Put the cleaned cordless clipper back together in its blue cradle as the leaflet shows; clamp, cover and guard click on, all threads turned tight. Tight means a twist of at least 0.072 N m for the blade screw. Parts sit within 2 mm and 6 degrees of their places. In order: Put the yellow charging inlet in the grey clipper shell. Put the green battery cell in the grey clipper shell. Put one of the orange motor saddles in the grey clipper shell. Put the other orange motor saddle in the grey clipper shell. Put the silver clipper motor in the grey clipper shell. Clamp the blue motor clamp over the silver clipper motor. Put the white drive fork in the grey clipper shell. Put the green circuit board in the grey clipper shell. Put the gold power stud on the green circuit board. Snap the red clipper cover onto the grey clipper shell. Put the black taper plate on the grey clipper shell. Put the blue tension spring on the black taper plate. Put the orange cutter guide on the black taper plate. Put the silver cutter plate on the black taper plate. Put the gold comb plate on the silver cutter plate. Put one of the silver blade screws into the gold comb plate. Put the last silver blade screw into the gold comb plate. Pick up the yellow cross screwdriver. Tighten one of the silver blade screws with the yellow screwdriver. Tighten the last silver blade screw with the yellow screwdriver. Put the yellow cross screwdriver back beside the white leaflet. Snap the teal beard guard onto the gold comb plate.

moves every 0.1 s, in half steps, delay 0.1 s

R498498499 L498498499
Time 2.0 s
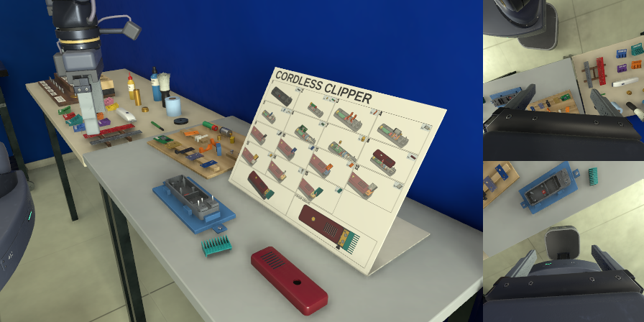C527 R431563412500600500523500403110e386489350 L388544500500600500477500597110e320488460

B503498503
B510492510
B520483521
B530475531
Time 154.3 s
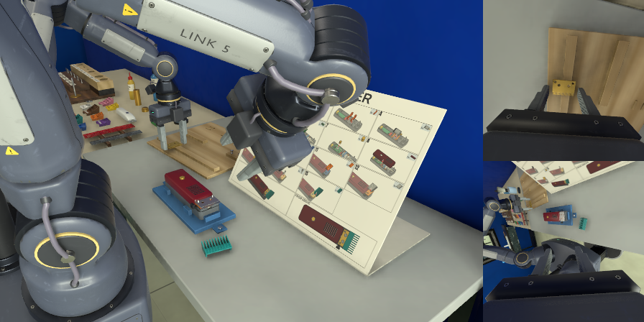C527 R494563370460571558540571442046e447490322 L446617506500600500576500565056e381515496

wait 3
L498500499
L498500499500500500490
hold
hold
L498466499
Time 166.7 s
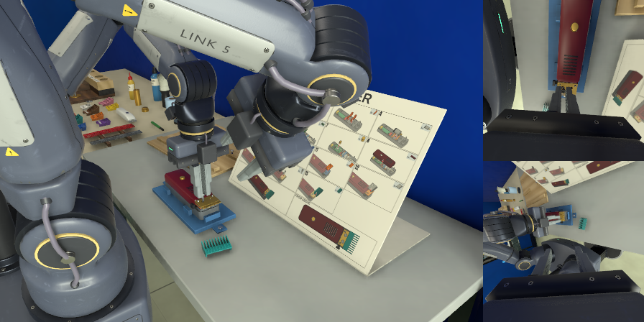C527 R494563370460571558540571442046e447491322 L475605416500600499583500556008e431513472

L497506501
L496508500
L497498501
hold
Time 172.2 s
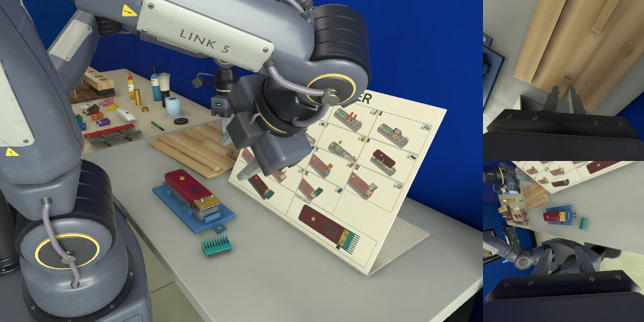C527 R494563370460571558540571442046e447491322 L488608490500600499544501590021e415522494

L498514499
hold
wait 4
L499498497
hold
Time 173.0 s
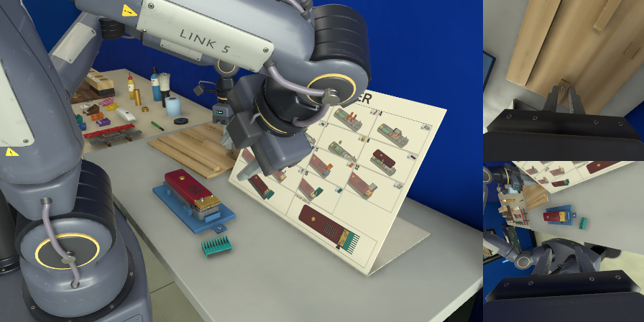C527 R494563370460571558540571442046e447491322 L489612491500600500543500590021e416524495

hold
L498500499
L498512499
L497524501500500500479
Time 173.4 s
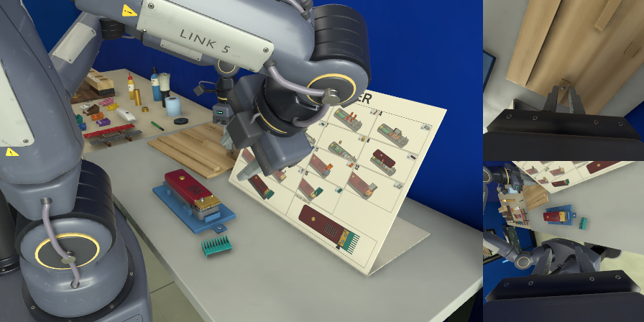C527 R494563370460571558540571442046e447491322 L489612490500600500543500590021e416524495

L497520501
hold
hold
hold
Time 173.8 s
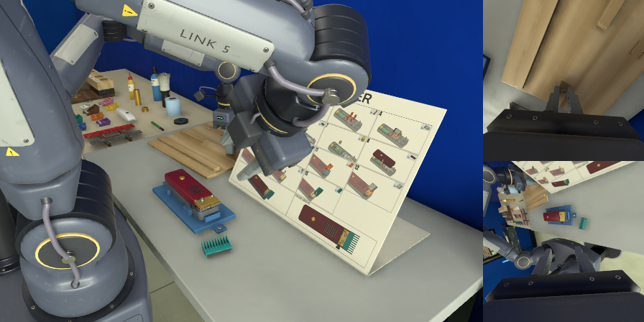C527 R494563370460571558540571442046e447491322 L489615491500600500544500590009e417525495

L498498499
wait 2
L498464499
L498430499
L497412489501498498500
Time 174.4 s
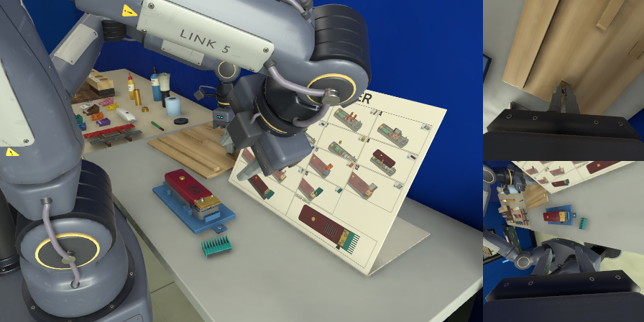C527 R494563370460571558540571442046e447491322 L489613491500600500543500590008e416524495

L496416475500496500500e483466481
L491444442500484500500e492470477
L487474413500470500500e499470472
L484494393502464501500
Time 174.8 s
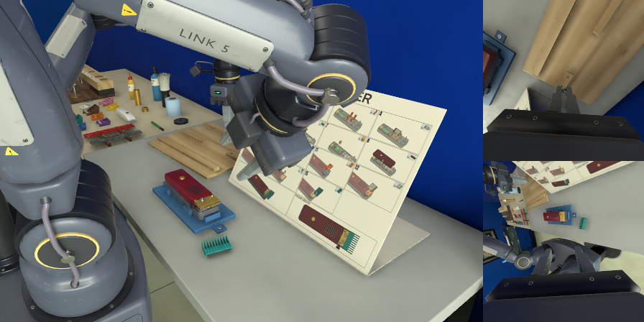C527 R494563370460571558540571442046e447491322 L488597485501600500539500592008e412516490

L485500388500466500500
L484502386497466501500
L486502387497464501500
L486502387500464500500
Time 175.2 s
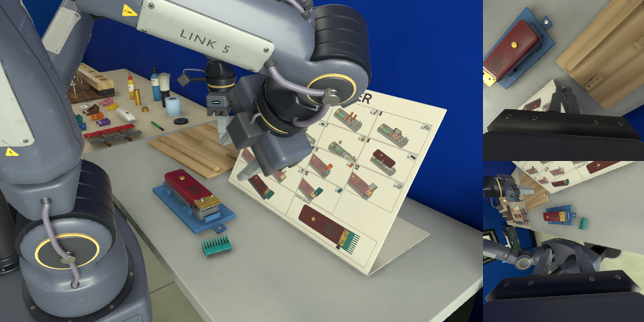C527 R494563370460571558540571442046e447491322 L485597462500600500514500599008e414510483

L484502386500464500500
L483502387498464499500
L484504390498466499500e531490458
L486508394500466500500e536494456
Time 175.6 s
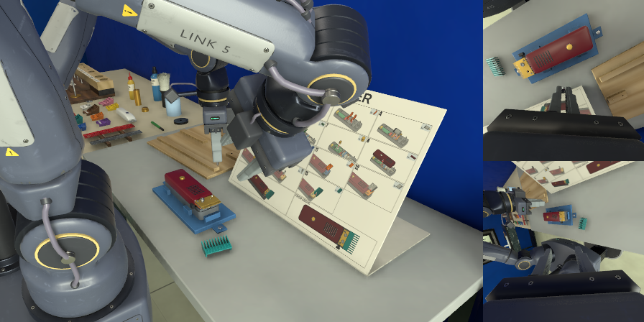C527 R494563370460571558540571442046e447491322 L482597438500600500488500599008e420506473

L486516405500468500500
L489530437498478499500
L494536474
L497526496
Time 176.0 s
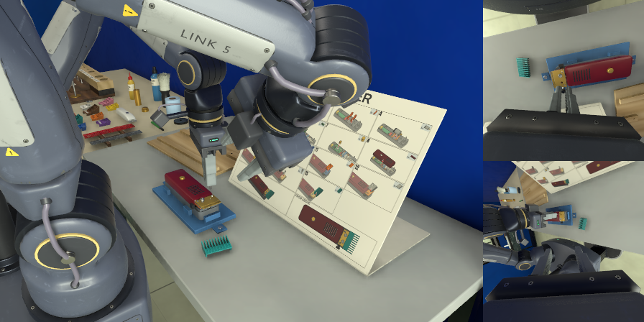C527 R494563370460571558540571442046e447491322 L479601419500600501467499594008e427505464

hold
hold
hold
hold
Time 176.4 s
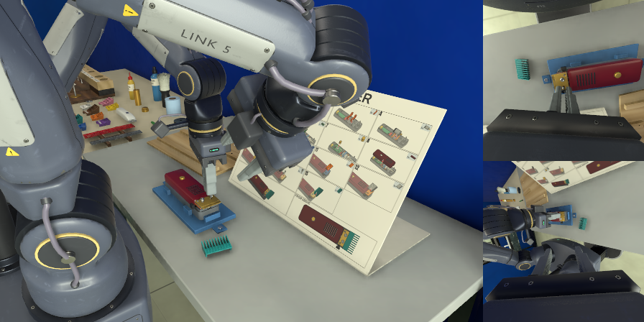C527 R494563370460571558540571442046e447491322 L479605418500600500467500594008e429506464

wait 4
L497500501
hold
L497502501501500498500
L497502501
L497502501
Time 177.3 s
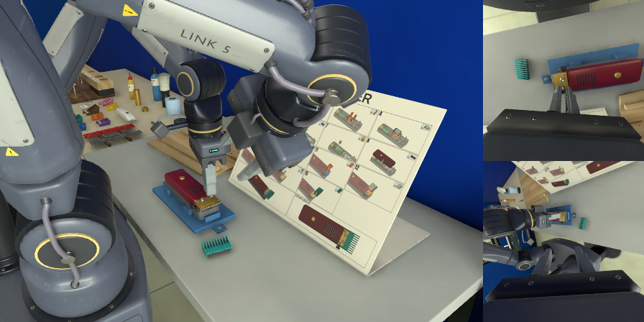C527 R494563370460571558540571442046e447491322 L479605418501600500467500594008e429506463

L497502501
L497506501
L497508501
L497510501
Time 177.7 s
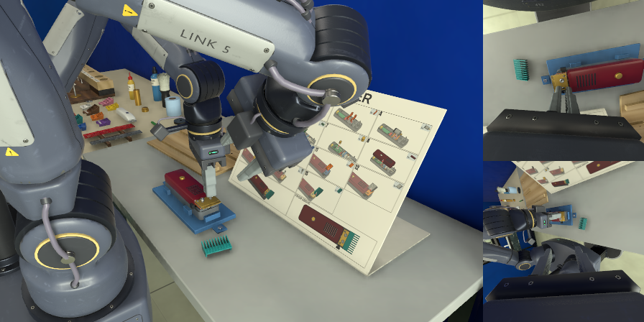C527 R494563370460571558540571442046e447491322 L479606419501600500467500594008e429506463

L497510501
L498508499
hold
hold
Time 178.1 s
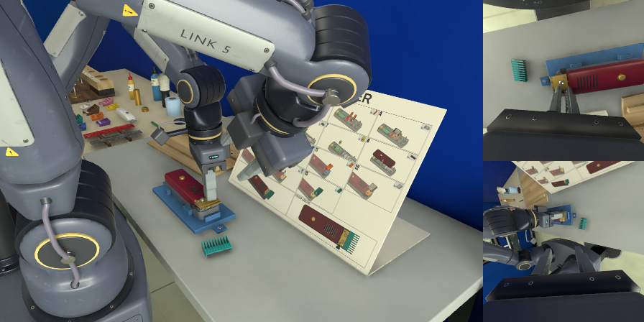C527 R494563370460571558540571442046e447491322 L479608418501600500467500594008e430507463

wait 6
L497500501500500500510
L497500501500500500506
hold
hold
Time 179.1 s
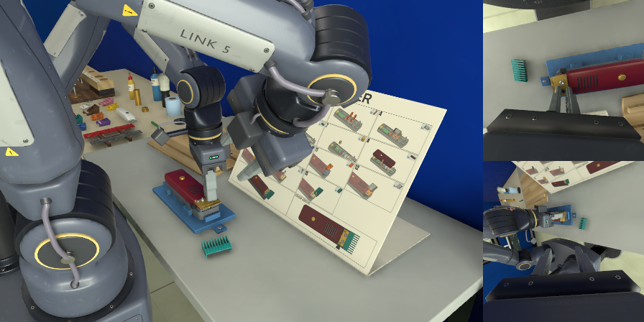C527 R494563370460571558540571442046e447491322 L479608418501600500467500594016e430507463

L497490505
L498464512499498502500
L500444530496492503500
L501456564492482507500
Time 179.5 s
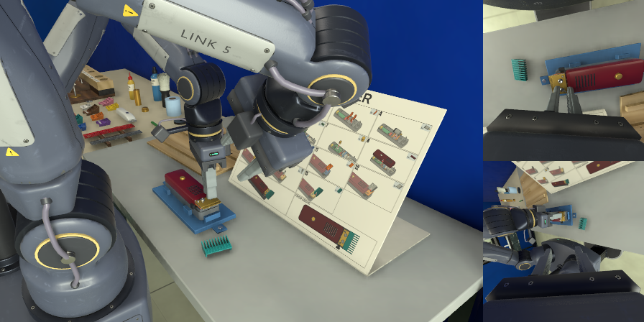C527 R494563370460571558540571442046e447491322 L479606420500600500466500594014e428506464

L500480594489474512526
L501494608488468514500
L501498608489468515500
L501498608489470515500
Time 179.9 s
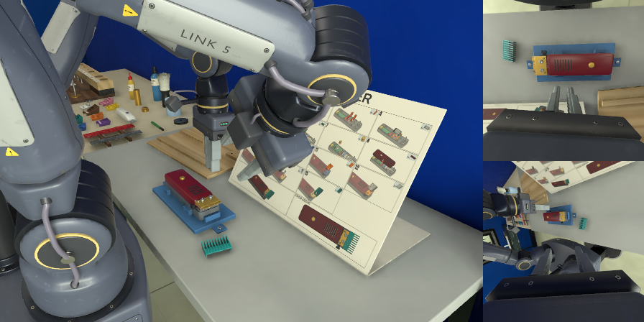C527 R494563370460571558540571442046e447491322 L480600437494600492450504587014e421506473

L503498609488470514500e487528548
L503498609488468514500
L503498609488468514500
L504498608490468513500
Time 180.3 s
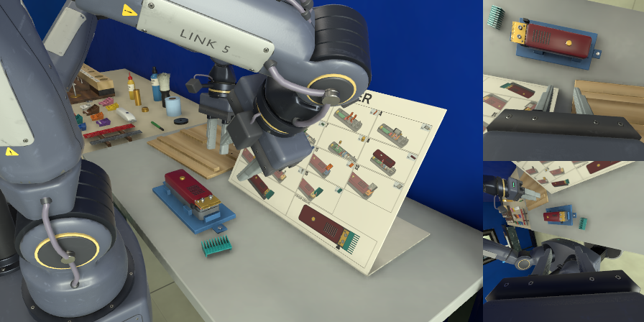C527 R494563370460571558540571442046e447491322 L481599460486597481432504573040e418511482

L507500607489468515500
L516504594488470514500
L525508578488470514500
L532510550488470509500
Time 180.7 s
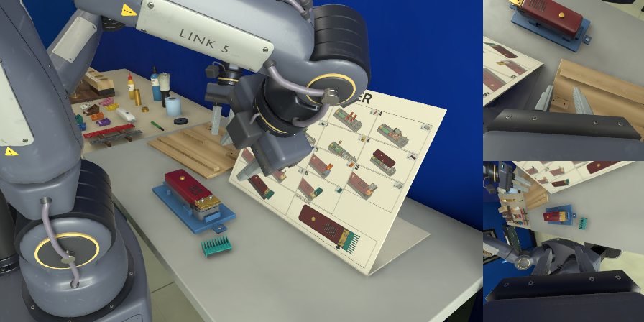C527 R494563370460571558540571442046e447491322 L484599482482593469416502555040e420520489

L533510527485470506500
L535510515483468502500
L539512508481466501500
L544514504481466501500
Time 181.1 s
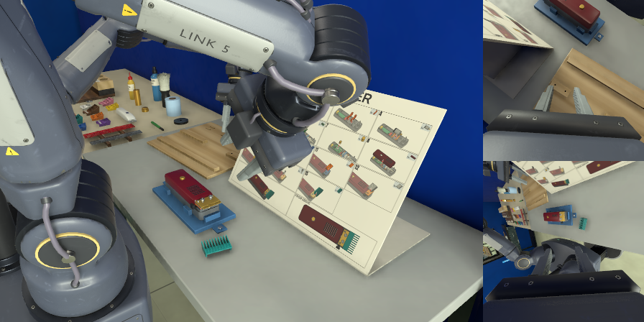C527 R494563370460571558540571442046e447491322 L491602490486588455406502535040e427530492

L547514499481466501500
L551514494481466501500
L554516489481466501500
L553516486481466501500
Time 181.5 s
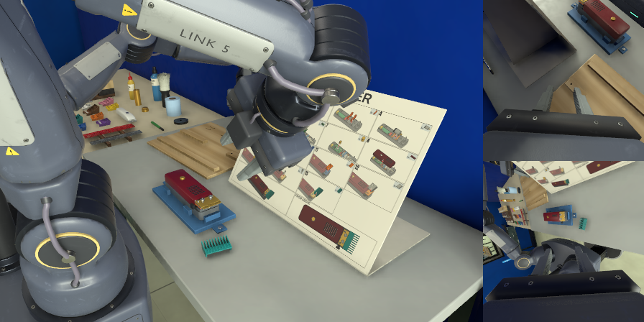C527 R494563370460571558540571442046e447491322 L501605490497581441401504510040e432540494

L554514485478466502500
L554510485478466502500
L559508480481466501500
L567508474483468497500
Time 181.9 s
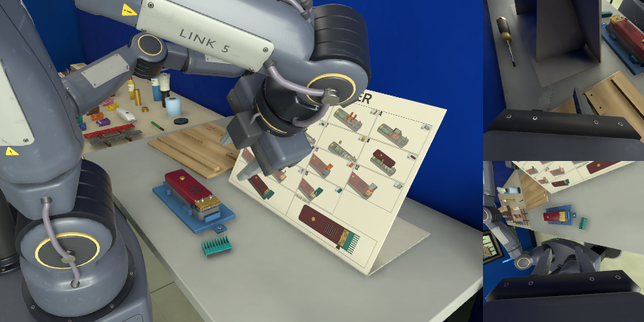C527 R494563370460571558540571442046e447491322 L513608487512571431401502485040e437550494

L578508463482468495500
L591504452483466493500
L597500445484466491500e523528483
L600496437485468489500
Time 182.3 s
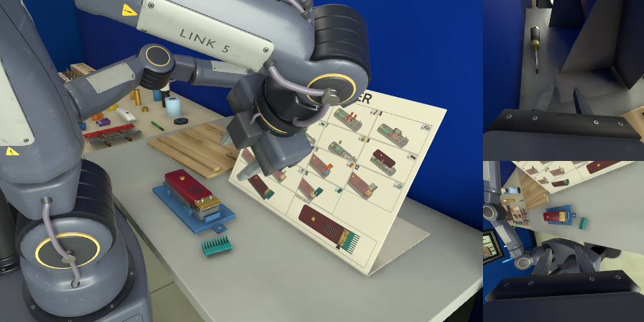C527 R494563370460571558540571442046e447491322 L529610480530562427407500462040e441556492

L590496442485470489500
L573494451488474493500
L549496466491482495500
L523494483
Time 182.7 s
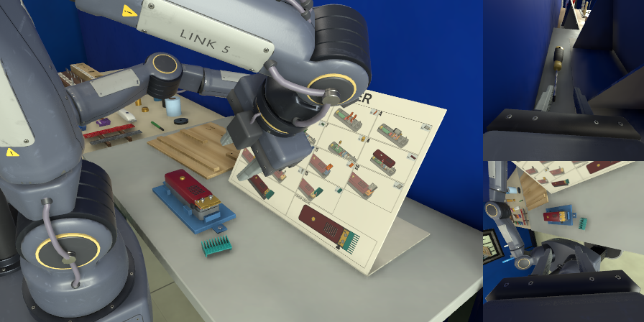C527 R494563370460571558540571442046e447491322 L548610468548552430418500443040e447560487

L506498494499496497500
hold
hold
L497514498500506500500
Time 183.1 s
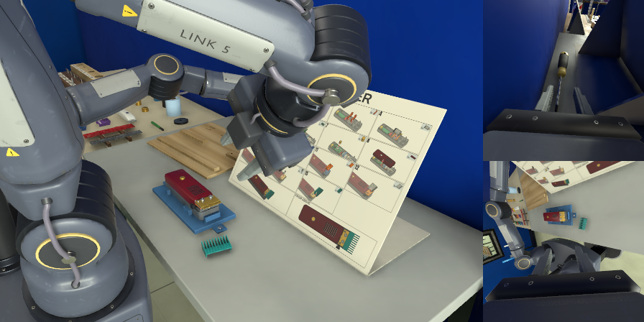C527 R494563370460571558540571442046e447491322 L552609465552550431420500440040e447561487

L496528495500508500500
L496534495500506500500
L497526498
L497522501
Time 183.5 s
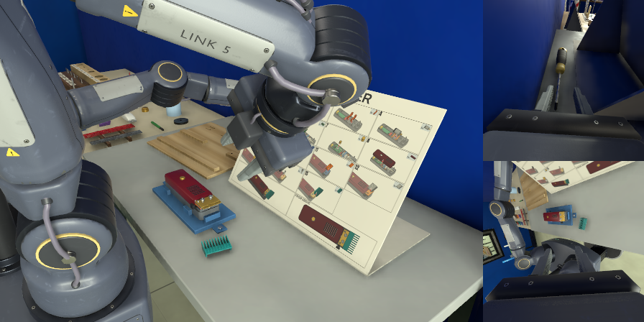C527 R494563370460571558540571442046e447491322 L551614465549550429418500443040e449565485

L496522500
L497512501
L498504499
hold
